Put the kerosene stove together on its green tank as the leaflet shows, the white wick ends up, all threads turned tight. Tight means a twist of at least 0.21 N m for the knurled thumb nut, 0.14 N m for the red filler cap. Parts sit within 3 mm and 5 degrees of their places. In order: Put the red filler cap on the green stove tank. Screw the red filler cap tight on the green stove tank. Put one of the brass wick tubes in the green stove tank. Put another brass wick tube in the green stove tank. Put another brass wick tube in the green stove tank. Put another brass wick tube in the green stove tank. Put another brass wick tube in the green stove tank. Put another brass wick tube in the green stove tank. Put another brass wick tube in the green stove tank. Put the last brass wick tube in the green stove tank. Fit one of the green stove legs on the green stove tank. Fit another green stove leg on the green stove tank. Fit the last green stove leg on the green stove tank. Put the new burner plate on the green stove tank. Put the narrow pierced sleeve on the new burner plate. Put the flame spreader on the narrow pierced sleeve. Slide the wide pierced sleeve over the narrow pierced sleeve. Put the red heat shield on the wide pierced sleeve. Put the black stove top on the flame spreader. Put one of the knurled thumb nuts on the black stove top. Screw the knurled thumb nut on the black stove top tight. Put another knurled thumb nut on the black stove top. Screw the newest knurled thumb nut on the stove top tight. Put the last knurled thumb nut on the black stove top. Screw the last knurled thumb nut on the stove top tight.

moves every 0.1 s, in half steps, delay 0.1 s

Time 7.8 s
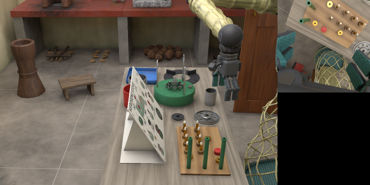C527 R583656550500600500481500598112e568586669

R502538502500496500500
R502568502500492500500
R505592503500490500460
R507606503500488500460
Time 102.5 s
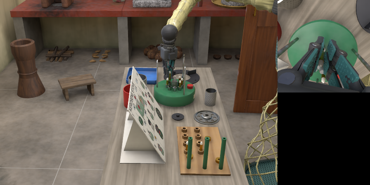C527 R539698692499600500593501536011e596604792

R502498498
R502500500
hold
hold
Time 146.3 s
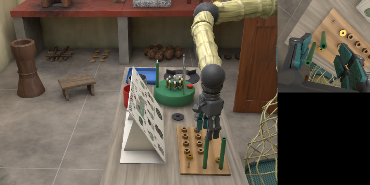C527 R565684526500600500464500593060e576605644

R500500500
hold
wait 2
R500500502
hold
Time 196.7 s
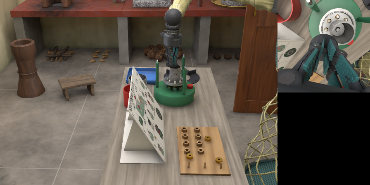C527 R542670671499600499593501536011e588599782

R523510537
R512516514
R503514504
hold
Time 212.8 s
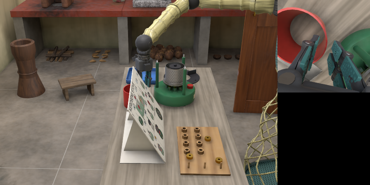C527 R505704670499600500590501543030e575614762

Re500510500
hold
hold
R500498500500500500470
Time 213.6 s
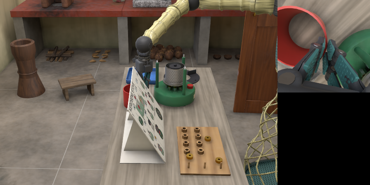C527 R505706670500600500590500543008e575615762

hold
R502484498
R502464498
R500432498
R502410500
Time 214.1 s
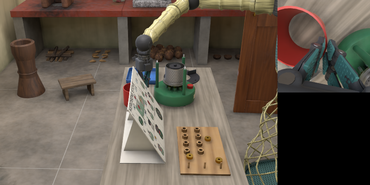C527 R505702670500600500590500543008e575613762

R504396499
R506396501e508460515
R510394503
R517394504
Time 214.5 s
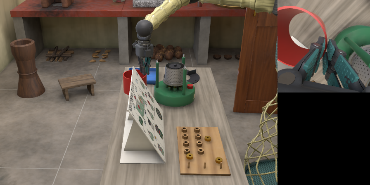C527 R506679670499600500590501543008e577602766

R525396505
R533398507
R544404512e525466533
R553410515
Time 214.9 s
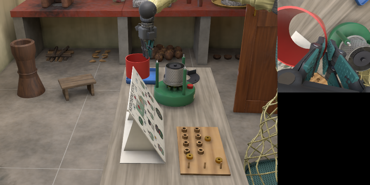C527 R511659672499600500590501543008e580594770

R565422519
R578432521
R588448524
R594462525e544494556
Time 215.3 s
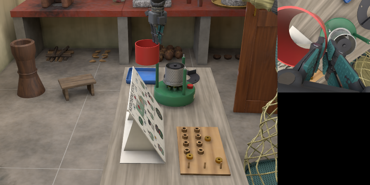C527 R525642676499600500590501543008e587587779

R597478527
R597490529
R597512529
R588534524
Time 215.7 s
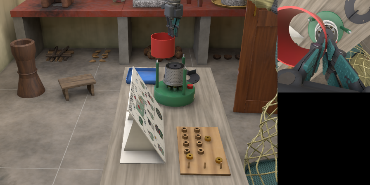C527 R548637683498600500590501543008e600587794

R563562517e527536535
R536586511
R515598504
R506596501
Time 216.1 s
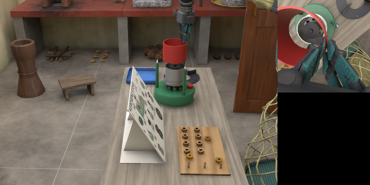C527 R559650686499600500590501543008e603592798

R504580499
R504562497
R502542498
R500528500
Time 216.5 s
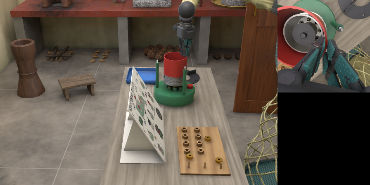C527 R560668687500600500590500543008e603598798

R500522500
R502520500e500518502
Re500510500
R500502498
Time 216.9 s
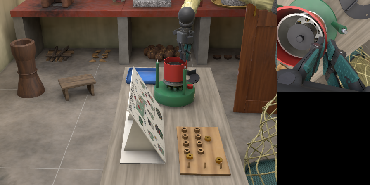C527 R560674687500600500590500543008e602601798

hold
hold
hold
hold
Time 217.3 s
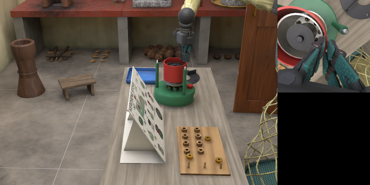C527 R560674687499600500590500543008e602601798

R502500500
R502504500
R500508498
R500508498
R500508498
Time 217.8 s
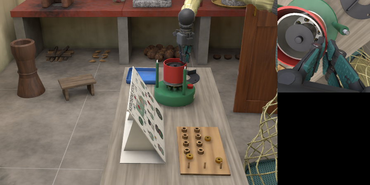C527 R560676687499600500590500543008e602601798

R500508500
R502508500
R502508498
R500506498
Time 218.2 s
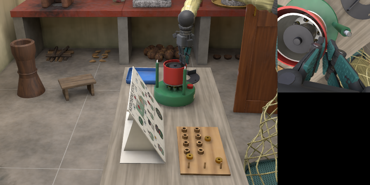C527 R560678687499600500590500543008e602602798

hold
hold
R500502500500500500516
R500500500
hold
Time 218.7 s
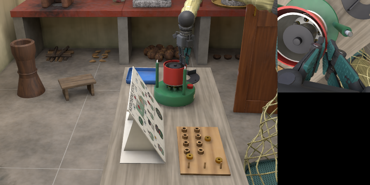C527 R560678686499600500590501543011e602602798

R502496500
R502484498
R500468500
R502450514500504500500
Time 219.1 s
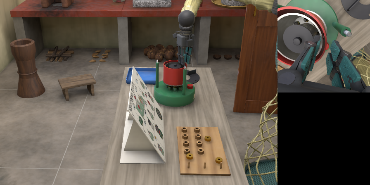C527 R560677687499600500590501543024e602602798

R504440532500510500500e532490530
R508450559500520498500
R510470585500528498536
R510490598500532500500
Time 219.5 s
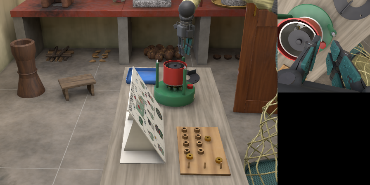C527 R561666694499600500593501536024e609599804

R510506600500532500500
R511530593502530500500
R510550583502528500500
R508570568502524500500
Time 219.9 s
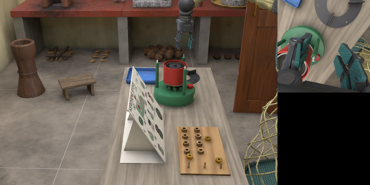C527 R563667715499600499599501512060e627602817

R507582551502518500500
R505592536500512500500e520528511
R503594524500508500500
R502588516
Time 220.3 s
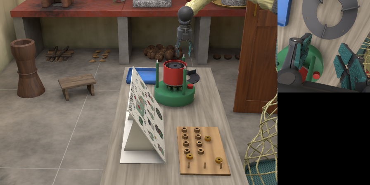C527 R564685727500600500600500498060e636607822

R501574508500502502500
R502554502
R502536500
R500522500
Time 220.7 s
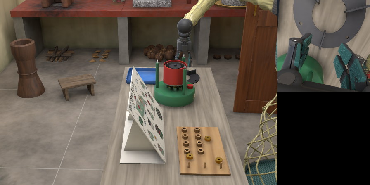C527 R564703730499600500600500496060e635610821

R502516500
hold
hold
hold
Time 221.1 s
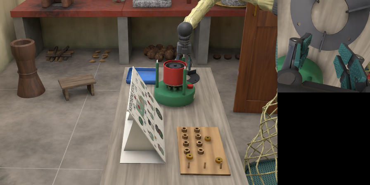C527 R564706730499600500600501496060e635611821

hold
hold
hold
R500498498
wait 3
R500518498502500500470
R500538498
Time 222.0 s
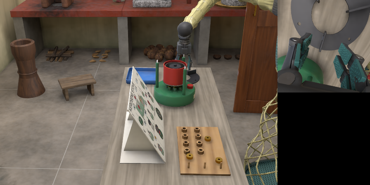C527 R564706730499600500600501496060e634611821

R500560498
R500572498
R500566500e482524488
R500548500e491518495
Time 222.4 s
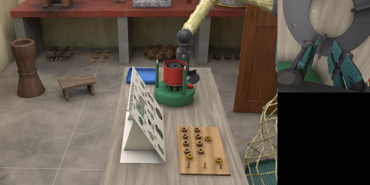C527 R564718730500600500600500496030e630613819

R502530498
R502514498
hold
R500500500
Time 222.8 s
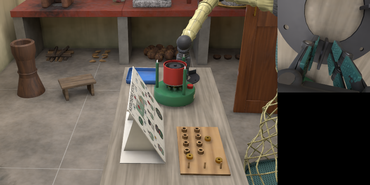C527 R564726729500600500600500496030e628616817

R500500500500500500470
hold
hold
hold
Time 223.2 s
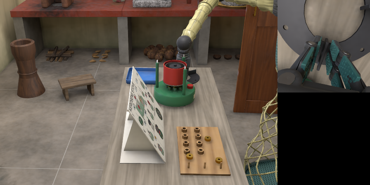C527 R564726730500600500600500496011e628616817

hold
hold
R500480498
R500458498
R500426498
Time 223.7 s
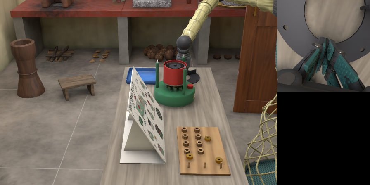C527 R564725730500600500600500496006e628616818

R502400498
R499388496
R497386492502502500500
R495386491
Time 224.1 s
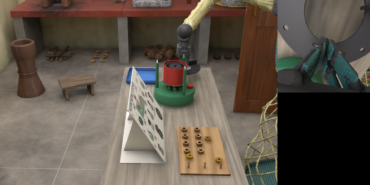C527 R564706729499600499600501495006e634611821

R494386487502502500500
R491386481500504500500e495482497
R490390473502506500500e482484490
R483396462502510500500
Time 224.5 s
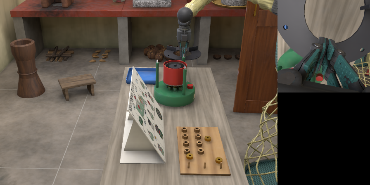C527 R563681727499600499600501492006e636606822

R474406447502514500500
R466428428502520500500
R459452413502524500500
R456466405502528500500e406474435
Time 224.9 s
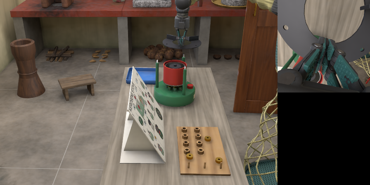C527 R558662716499600499598501481006e626600816

R454468402502528500500e407476430
R454474402500528502500e410480424
R456482403500528502500
R461502411502526500500
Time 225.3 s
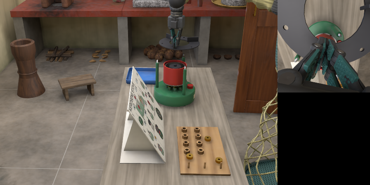C527 R547656695500600499591500460006e606595801

R465518422502522500500
R477530449500514502500
R491532479500506502500
R499524496
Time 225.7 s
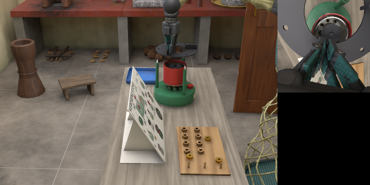C527 R540660679499600500583500445006e593594787

R502514502
hold
R500498498504502497500
hold
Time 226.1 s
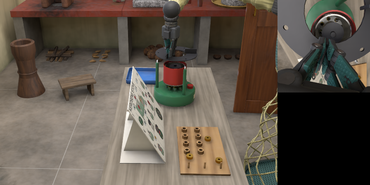C527 R540664678499600499583500444006e592595787

hold
hold
hold
R504496499
hold
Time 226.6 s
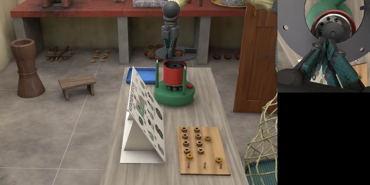C527 R539664678499600500583500443006e592595786

hold
R502498500
hold
hold
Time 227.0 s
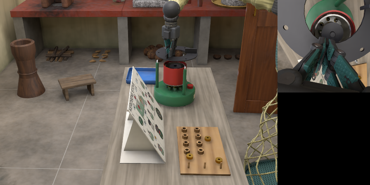C527 R540664678499600500583500444006e592595787

R498496486
R496498472502498500500e483506482
R494502460e476506471
R494504456
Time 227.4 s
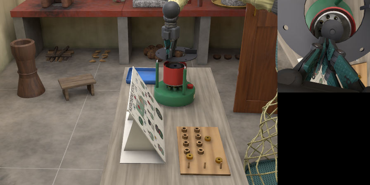C527 R539664676499600500583501444006e590595785

R494506460
R496506470
R499504480502498498500
R500502488
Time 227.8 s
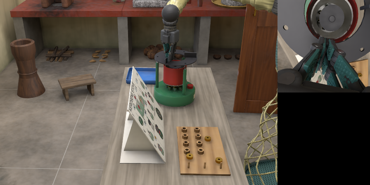C527 R538666668499600500583501444006e585596778

hold
hold
hold
hold
R500502498
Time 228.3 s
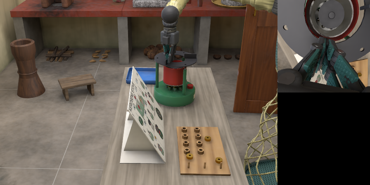C527 R538667666500600500583500445006e584596776

R500506498
R502506500
R502506500
R502506500
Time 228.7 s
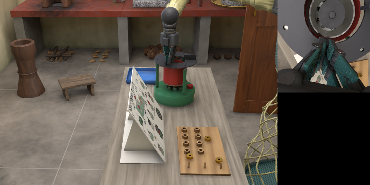C527 R538668666500600500583500445006e584596776

R502506500
R500506500
R500506500
R502506498
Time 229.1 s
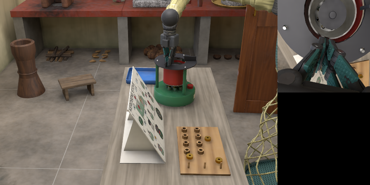C527 R538671666500600500583500445006e584597776

R502508498502500500500
R502506500
R502504500
hold
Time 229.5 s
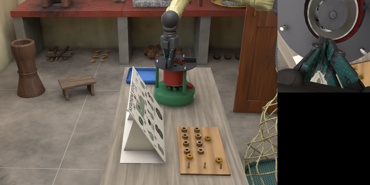C527 R538672666500600501583500445006e584598776

hold
hold
R500496500502500500500
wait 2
R502496498
R502500498500500500520
hold
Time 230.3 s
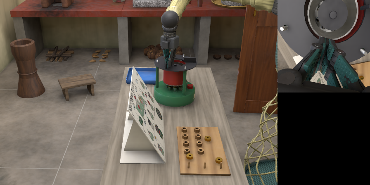C527 R538673666500600501583501445006e583598776

hold
hold
R500494500
R500478500
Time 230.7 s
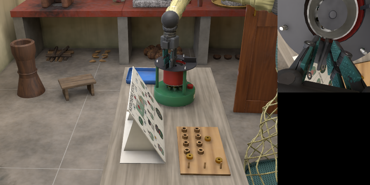C527 R538673666500600501583500445026e583598776

R502458498
R505440489498496500500
R512442472498488500500
R522466444500474500500
